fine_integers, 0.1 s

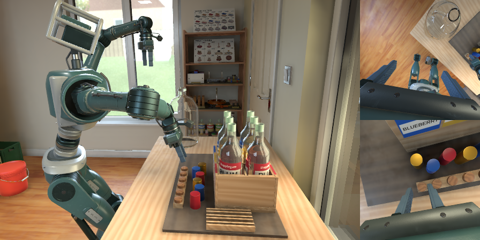R 396 -292 87, 30 -16 -94, -48 -88 -1, 36. L 388 151 460, 0 0 -100, 0 -100 0, 110. Base. Camera 30 -1167 509, 36 89 -26, 92 -38 -3
39614,-29169,8717,29262,-7493,5103,3625,38830,15139,45977,31412,7,24,11000,0,0,0

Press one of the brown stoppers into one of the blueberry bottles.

39369,-29025,8125,29286,-7483,5097,3626,38813,15139,45981,31411,7,22,11000,7,5,2
